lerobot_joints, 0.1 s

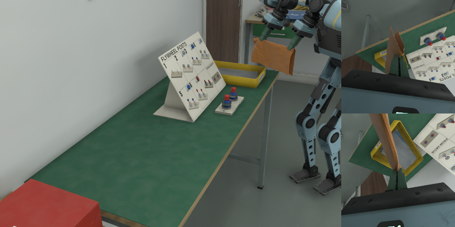R joints 120 19 -99 114 74 -101 -2, 454 -89 215, 38 -30 -87, 92 16 35, 2. L joints 97 41 -75 131 -115 83 3, 430 87 213, 38 -28 -88, 92 16 35, 2. Torso joints 456. Base. Camera 1570 1326 721, -35 -82 -46, -91 41 -4
{"right_j1.pos": 119.7, "right_j2.pos": 19.0, "right_j3.pos": -98.8, "right_j4.pos": 114.4, "right_j5.pos": 74.0, "right_j6.pos": -100.8, "right_j7.pos": -2.4, "right_grip.pos": 2, "left_j1.pos": 97.2, "left_j2.pos": 40.7, "left_j3.pos": -75.0, "left_j4.pos": 130.6, "left_j5.pos": -115.5, "left_j6.pos": 83.2, "left_j7.pos": 3.4, "left_grip.pos": 2, "t1.pos": 455.9, "forward.pos": 0.0, "left.pos": 0.0, "turn_left.pos": 0.0}

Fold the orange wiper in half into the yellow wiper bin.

{"right_j1.pos": 119.7, "right_j2.pos": 19.1, "right_j3.pos": -98.8, "right_j4.pos": 114.5, "right_j5.pos": 74.0, "right_j6.pos": -100.8, "right_j7.pos": -2.4, "right_grip.pos": 3, "left_j1.pos": 97.2, "left_j2.pos": 40.6, "left_j3.pos": -75.1, "left_j4.pos": 130.6, "left_j5.pos": -115.5, "left_j6.pos": 83.4, "left_j7.pos": 3.6, "left_grip.pos": 3, "t1.pos": 455.9, "forward.pos": -10.8, "left.pos": -24.0, "turn_left.pos": 1.3}
